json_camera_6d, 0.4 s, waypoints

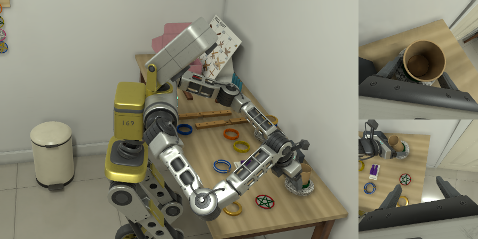R 374 200 1451, 33 59 74, 58 49 -65, 90. L 501 249 1753, 52 82 26, -37 49 -79, 90. Base. Camera 1947, 8 -83 -55
{"right": {"position": [0.374, 0.200, 1.451], "rotation": [0.743, -0.643, 0.185, 0.584, 0.489, -0.648], "gripper": 0.090}, "left": {"position": [0.501, 0.249, 1.753], "rotation": [0.772, -0.310, -0.555, -0.373, 0.486, -0.790], "gripper": 0.090}, "base": [0.000, 0.000, 0.000]}

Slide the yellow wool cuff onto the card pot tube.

{"right": {"position": [0.371, 0.196, 1.469], "rotation": [0.723, -0.663, 0.194, 0.611, 0.484, -0.626], "gripper": 0.090}, "left": {"position": [0.502, 0.232, 1.741], "rotation": [0.772, -0.309, -0.555, -0.373, 0.488, -0.790], "gripper": 0.090}, "base": [0.000, 0.000, 0.000]}
